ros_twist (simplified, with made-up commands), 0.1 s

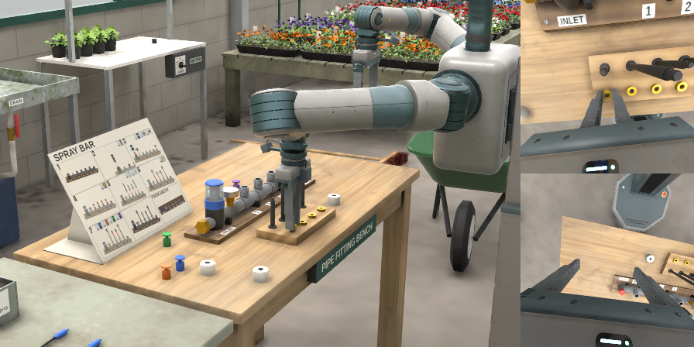R 441 -281 268, 0 0 -100, 0 100 0, 128. L 450 250 48, 0 0 -100, 0 -100 0, 23. Base. Camera -354 2110 842, 41 -86 -31, -90 -44 0

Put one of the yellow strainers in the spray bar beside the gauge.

right_twist: {linear: {x: 0.000, y: 0.000, z: 0.000}, angular: {x: 0.00, y: 0.00, z: 0.00}}
right_gripper: {position: 0.128}
left_twist: {linear: {x: 0.027, y: -0.009, z: 0.247}, angular: {x: 0.00, y: 0.00, z: 0.00}}
left_gripper: {position: 0.000}
cmd_vel: {linear: {x: 0.000, y: 0.000}, angular: {z: 0.00}}
